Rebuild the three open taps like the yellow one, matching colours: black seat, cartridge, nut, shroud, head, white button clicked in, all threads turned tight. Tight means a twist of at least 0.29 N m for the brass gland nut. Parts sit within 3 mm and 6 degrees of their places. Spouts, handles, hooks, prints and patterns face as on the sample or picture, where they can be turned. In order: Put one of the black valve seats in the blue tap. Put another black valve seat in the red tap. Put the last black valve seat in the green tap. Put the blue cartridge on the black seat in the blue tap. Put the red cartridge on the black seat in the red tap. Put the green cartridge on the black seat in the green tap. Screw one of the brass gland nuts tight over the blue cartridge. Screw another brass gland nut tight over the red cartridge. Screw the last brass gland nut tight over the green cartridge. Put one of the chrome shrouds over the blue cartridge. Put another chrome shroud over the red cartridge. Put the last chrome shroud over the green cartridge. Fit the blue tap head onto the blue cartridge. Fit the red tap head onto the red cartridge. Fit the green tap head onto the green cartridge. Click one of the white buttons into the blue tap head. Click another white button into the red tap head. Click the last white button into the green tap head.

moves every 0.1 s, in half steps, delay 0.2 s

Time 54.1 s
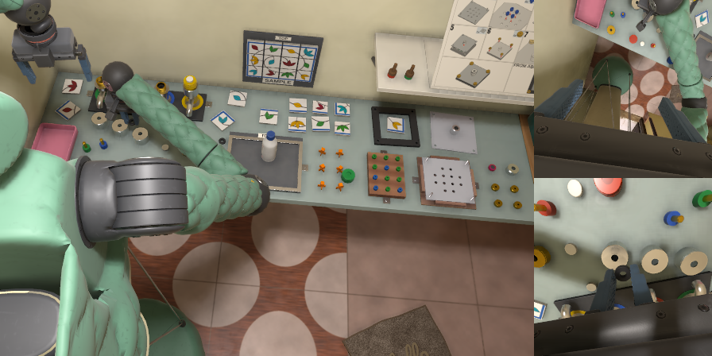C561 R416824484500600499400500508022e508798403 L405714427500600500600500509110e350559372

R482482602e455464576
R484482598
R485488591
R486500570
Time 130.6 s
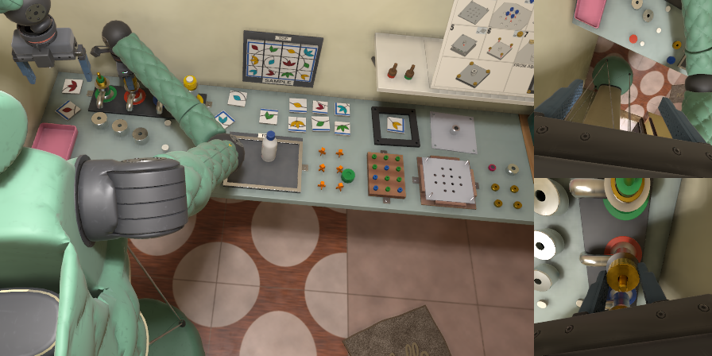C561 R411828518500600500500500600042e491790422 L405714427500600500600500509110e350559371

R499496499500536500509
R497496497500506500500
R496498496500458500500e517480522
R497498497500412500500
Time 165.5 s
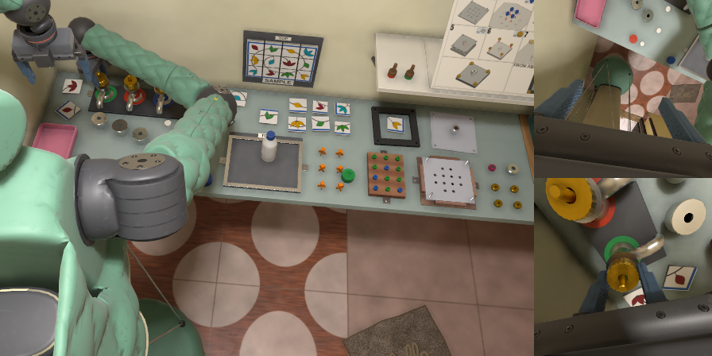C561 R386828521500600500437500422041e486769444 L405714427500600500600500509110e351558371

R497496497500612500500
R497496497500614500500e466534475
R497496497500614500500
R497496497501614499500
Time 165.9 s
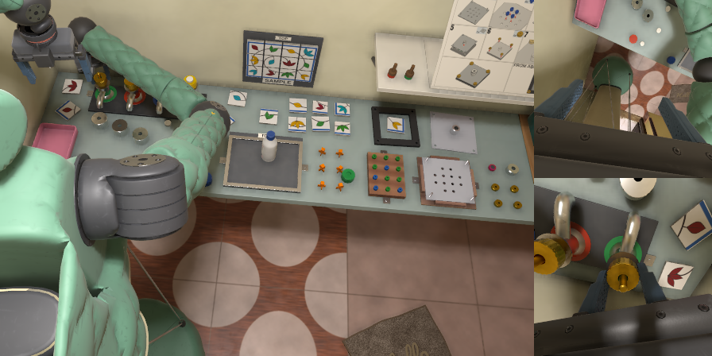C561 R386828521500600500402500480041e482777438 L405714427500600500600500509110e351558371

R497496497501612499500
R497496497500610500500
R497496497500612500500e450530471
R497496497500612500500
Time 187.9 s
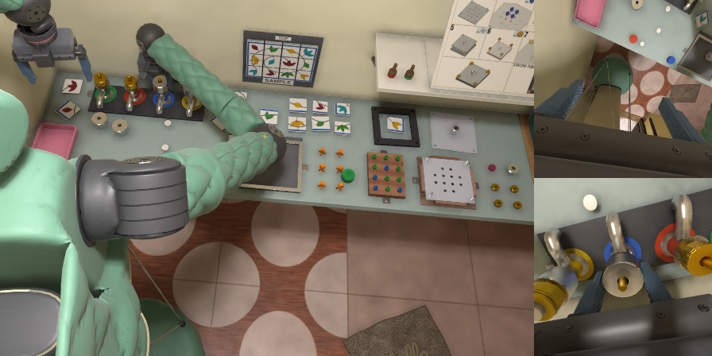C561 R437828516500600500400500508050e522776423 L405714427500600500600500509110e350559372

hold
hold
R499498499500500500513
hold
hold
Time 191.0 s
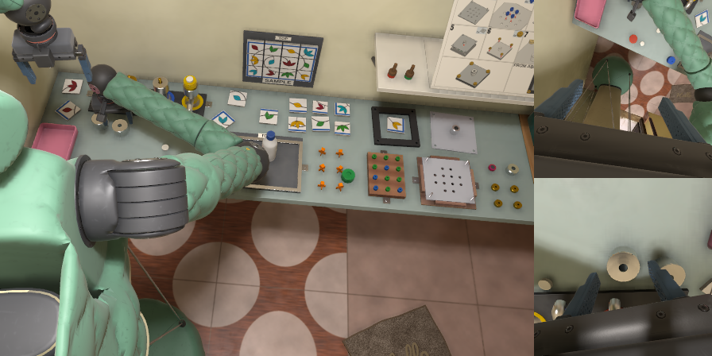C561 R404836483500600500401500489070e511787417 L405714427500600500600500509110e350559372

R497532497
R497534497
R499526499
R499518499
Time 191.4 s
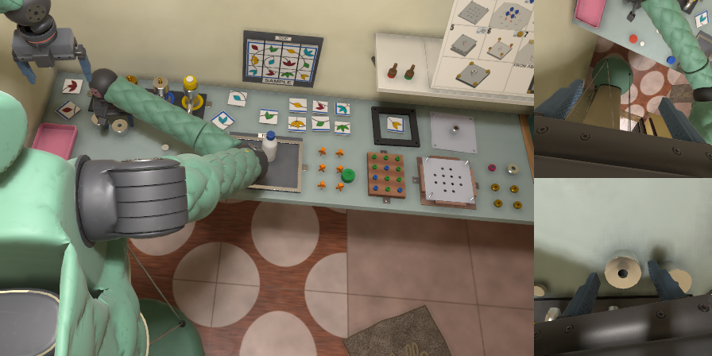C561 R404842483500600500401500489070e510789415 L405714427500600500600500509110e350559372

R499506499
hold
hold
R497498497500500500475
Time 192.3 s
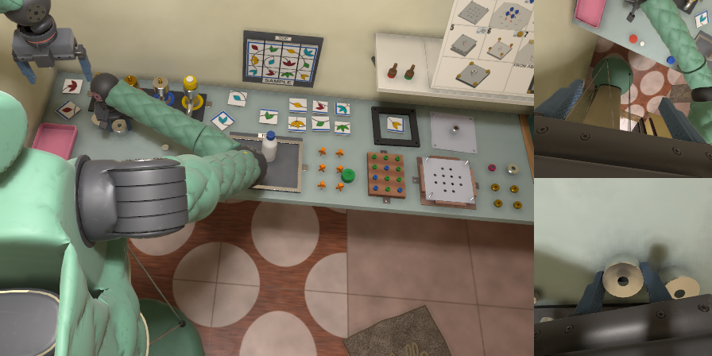C561 R404845483500600500401500489049e509790414 L405714427500600500600500509110e350559372

R499496499500500500494
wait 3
R499484499
R499468501500502500500
R503442511500504500500
R505424521501508499500e499476530
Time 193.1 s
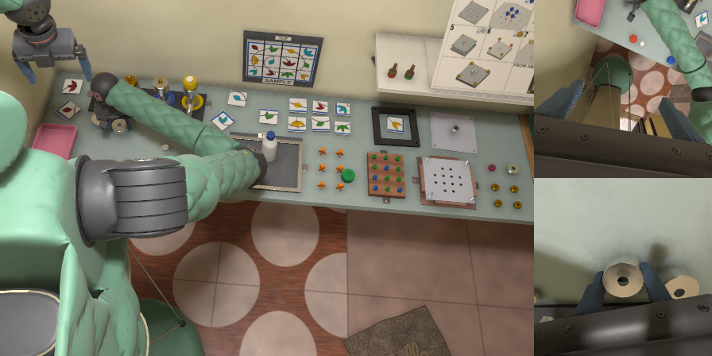C561 R404842483500600500401500489049e510789415 L405714427500600500600500509110e350559372

R506412537501510499500
R508406552500510500500
R511410561500510500500
R513416565500510500500
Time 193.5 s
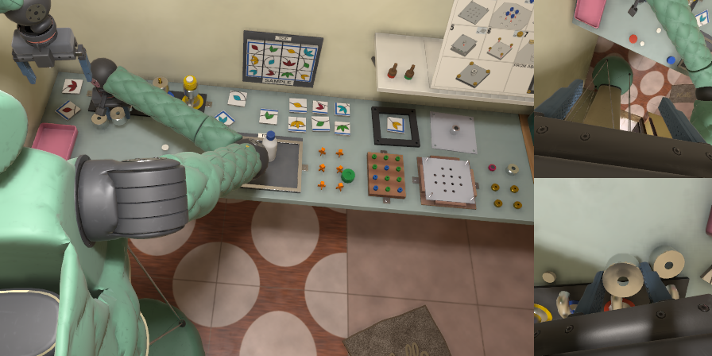C561 R405828489500600501400500495049e510784421 L405714427500600500600500509110e351558372

R516430573500512500500
R516446579500512500500
R514468577500510500500
R513488568501508499500
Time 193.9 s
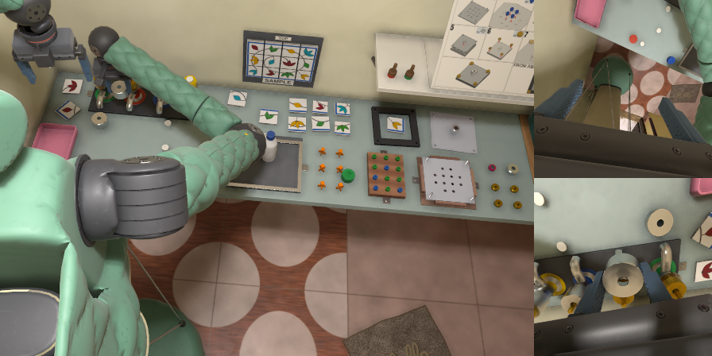C561 R409812506500600500400500504049e507777430 L405714427500600500600500509110e351558372

R511502549501506499500
R505506530e489488517
R502504513
hold
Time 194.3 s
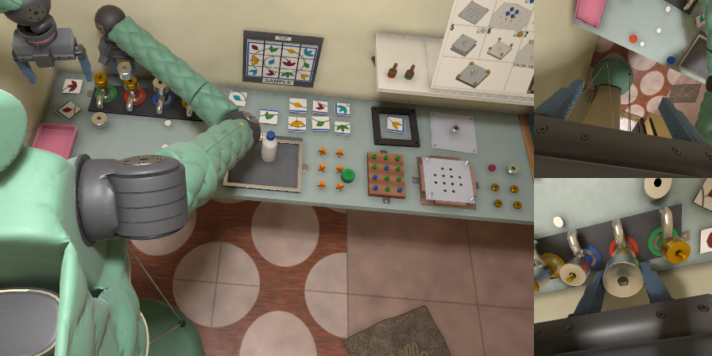C561 R411811518500600500400500508049e504774434 L405714427500600500600500509110e351558372

hold
hold
R497510497
R497522497
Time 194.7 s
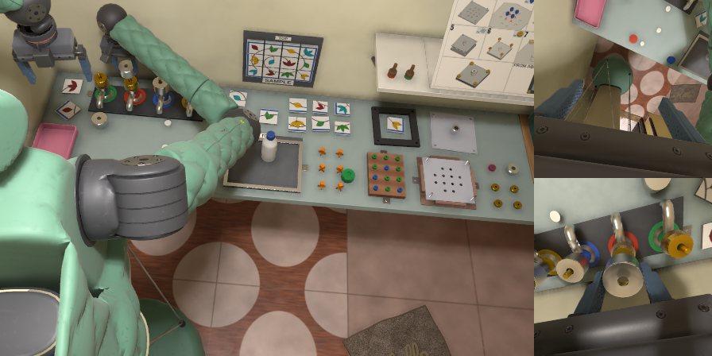C561 R412812518500600500400500508049e504774434 L405714427500600500600500509110e350558371

R497530497
R499530499
R498530496
R498528496
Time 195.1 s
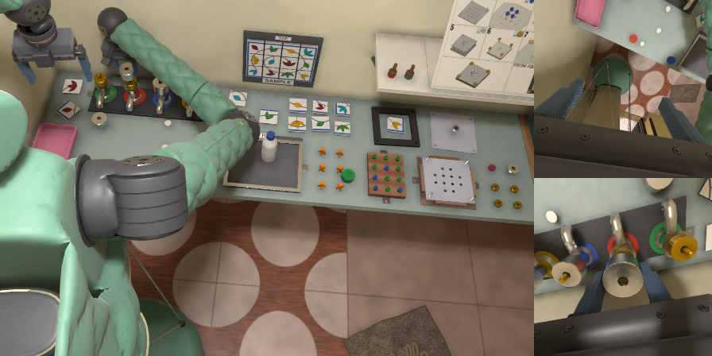C561 R411817518500600500400500508049e503776433 L405714427500600500600500509110e350559372

R499524499
R499522499
R499520499
R497520497
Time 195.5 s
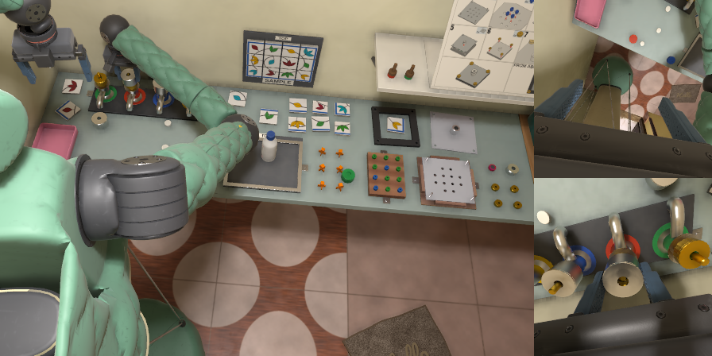C561 R412823518500600500400500508049e503777432 L405714427500600500600500509110e350558372

R497518497
R500516497
R500508497
hold
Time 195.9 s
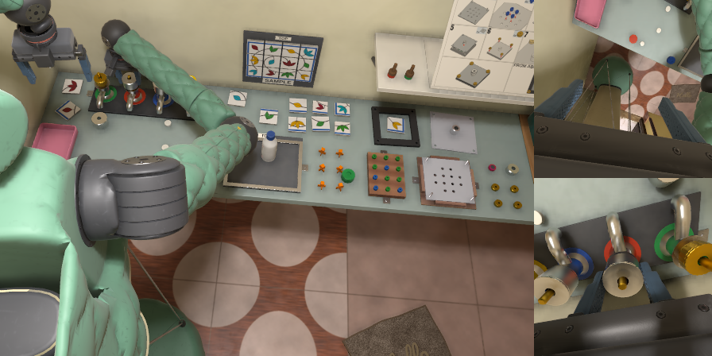C561 R411828518500600500400500508049e502779431 L405714427500600500600500509110e350559372

hold
hold
R499498499500502500513
hold
R499498499500500500500
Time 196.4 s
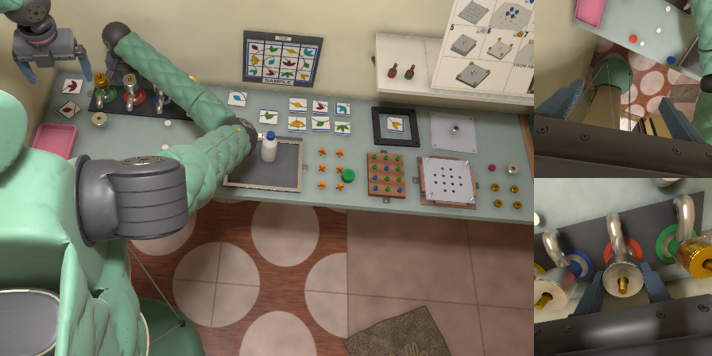C561 R411828518500600500400500508049e502779430 L405714427500600500600500509110e350559372

hold
hold
hold
R500488497
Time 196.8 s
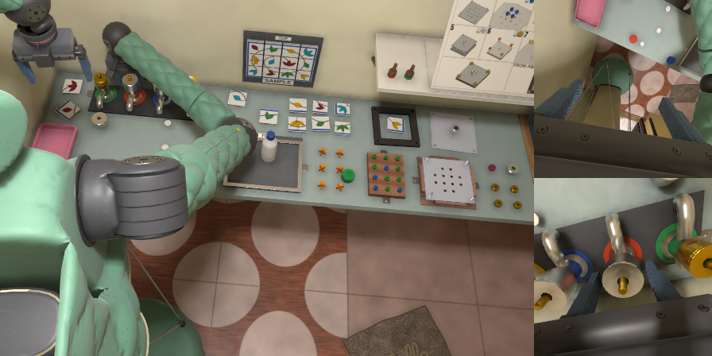C561 R411829518500600500400500509062e502779430 L405714427500600500600500509110e350559372

R500476497
R497458497
R496442496
R488440486e498482517
R477452475
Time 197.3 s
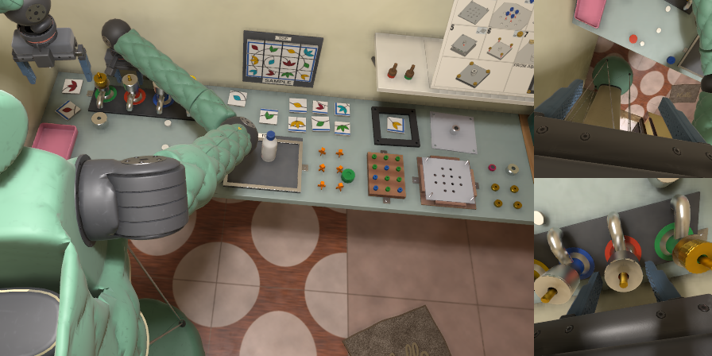C561 R411821518500600500400500508062e503777432 L405714427500600500600500509110e350559372

R462472458500500500503
R445488439
R435508429500500500505
R436528428
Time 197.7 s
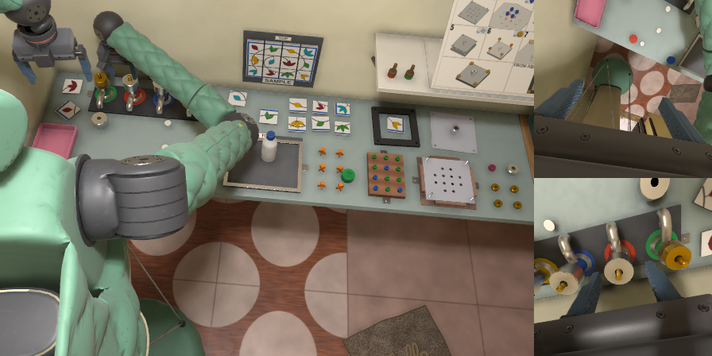C561 R406815512500600500400500509062e501778432 L405714427500600500600500509110e350558372

R441546432
R444554438
R451560444
R462558458
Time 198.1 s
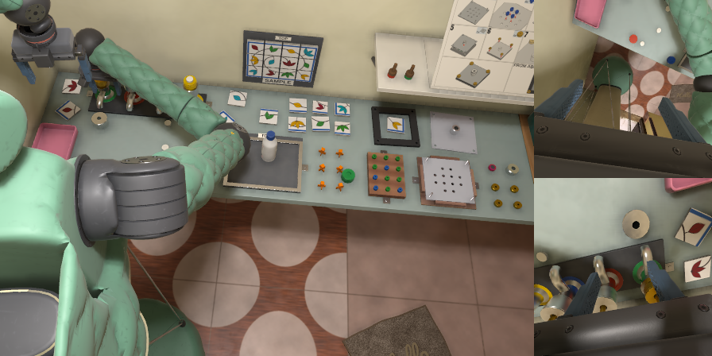C561 R393822498500600500400500509067e495785426 L405714427500600500600500509110e351558372

R474552469
R487536485e489506497
R494522492e493500502
hold
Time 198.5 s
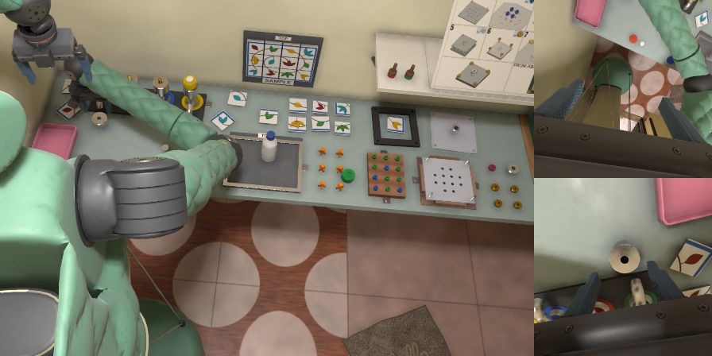C561 R386834490500600500400500509067e492789422 L405714427500600500600500509110e351558372

hold
hold
R497510497
R497524497
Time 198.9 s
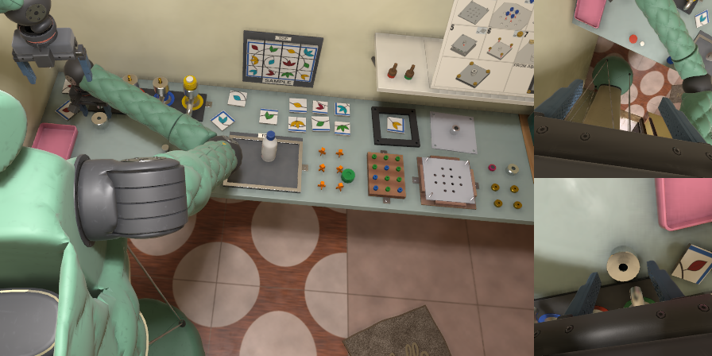C561 R386836490500600500400500509067e492789422 L405714427500600500600500509110e351558372

R497532497
R499534499
R499528499
R499518499
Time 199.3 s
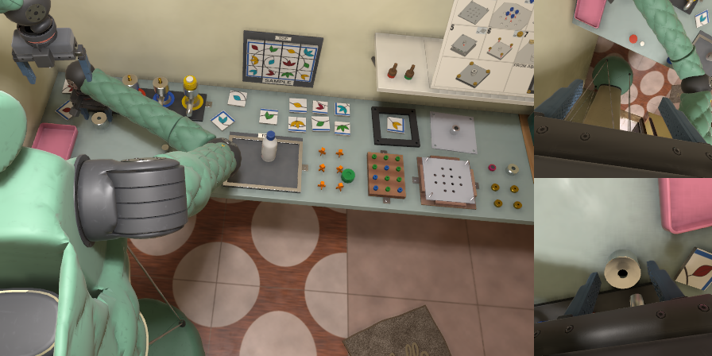C561 R386842490500600500400500509067e491791421 L405714427500600500600500509110e351558372

hold
R500500497
R500498497501500499478
hold
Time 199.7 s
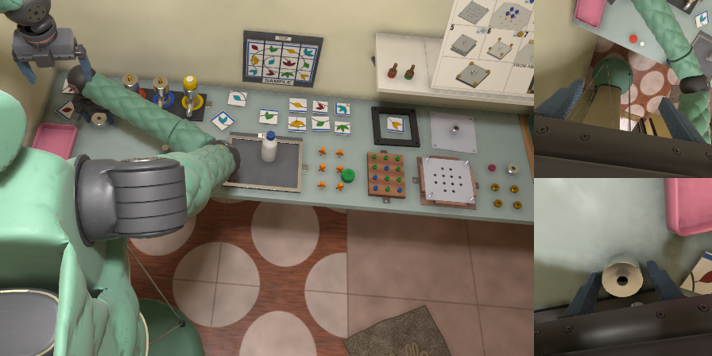C561 R386845490500600500400500509067e491791420 L405714427500600500600500509110e351558372

R499496499500500500500
hold
hold
R499498499500500500494
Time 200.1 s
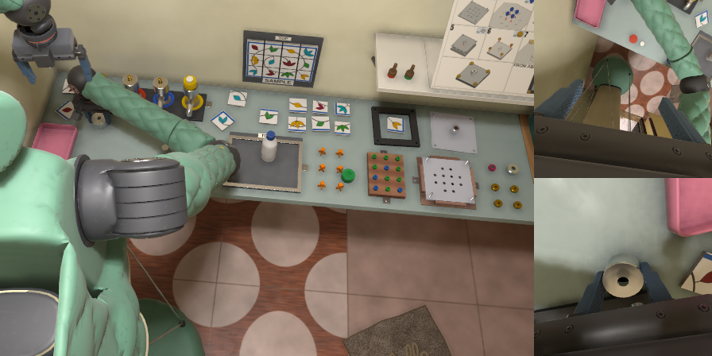C561 R386845490500600500400500509049e491791420 L405714427500600500600500509110e351558372

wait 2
R497482497
R497466497
R499442499
R500422500
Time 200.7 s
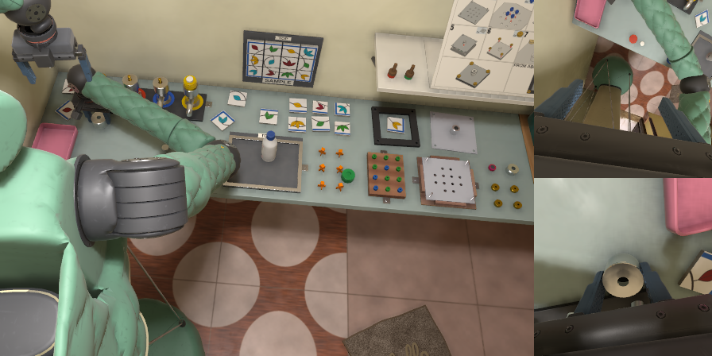C561 R386841490500600500400500509049e491791420 L405714427500600500600500509110e351558372

R499408513
R498410528e490466543
R497414547
R499418565
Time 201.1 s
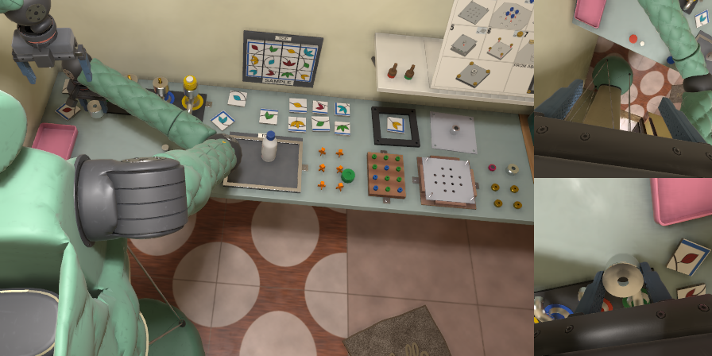C561 R386826493500600500400500509049e491787426 L405714427500600500600500509110e351558372

R497430578
R498446584
R499468579
R499486568
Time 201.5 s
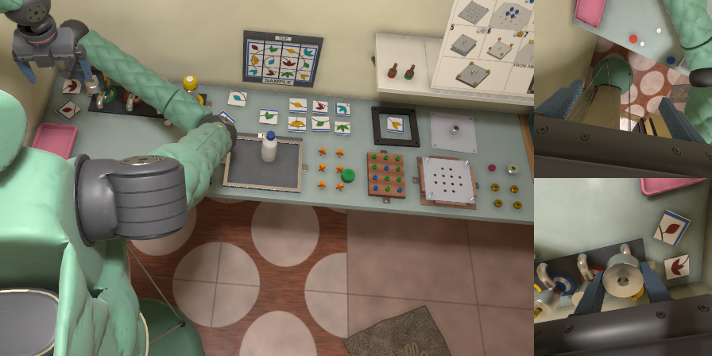C561 R386812508500600500400500509049e487778436 L405714427500600500600500509110e351558372

R498500548
R499506530
R499504513
hold
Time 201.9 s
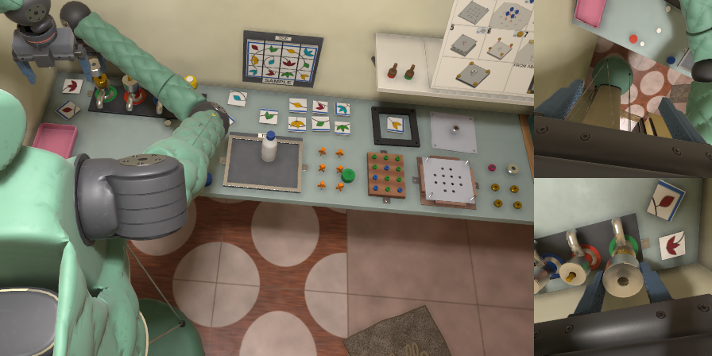C561 R386812520500600500400500509049e482774440 L405714427500600500600500509110e351558372

R499496499
hold
R499500499
R499508499
R497520497
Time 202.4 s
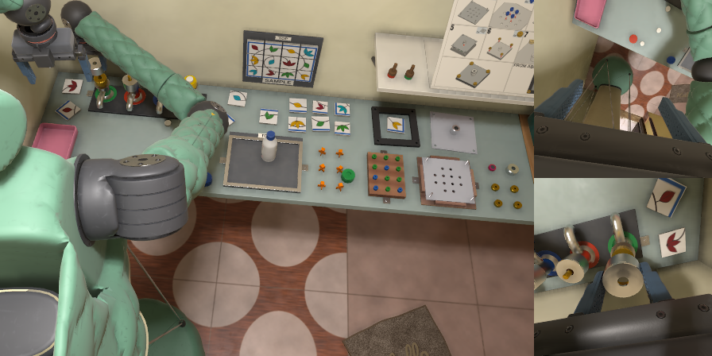C561 R386812521500600500400500509049e482774440 L405714427500600500600500509110e351558372

R498528496
R500530497e493502502
R500530497
R499528499
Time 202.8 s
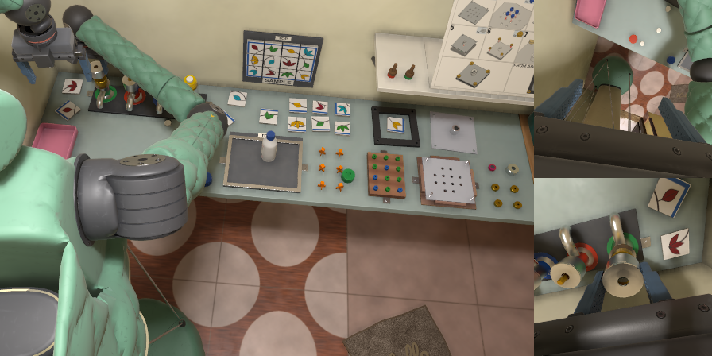C561 R386818521500600500400500509049e482775439 L405714427500600500600500509110e351558372

R497524497
R497522497
R498520496
R500522497
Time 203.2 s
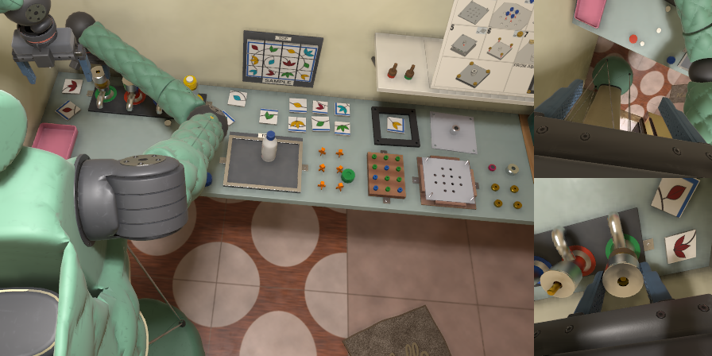C561 R386824521500600500400500509049e482777438 L405714427500600500600500509110e351558372

R499518499
R499514499
R499506499
hold
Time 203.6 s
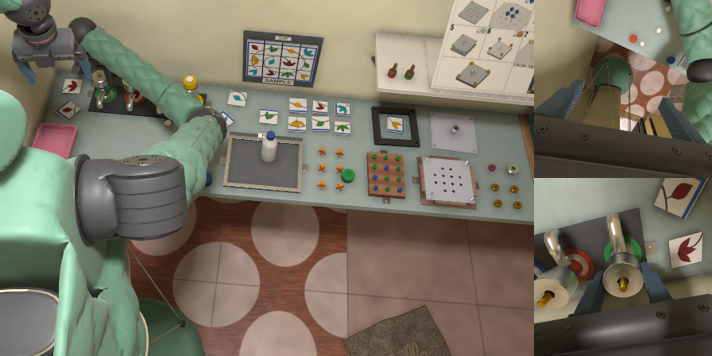C561 R386828520500600500400500509049e481778437 L405714427500600500600500509110e351558372

hold
R499498499500500500513
hold
hold
hold
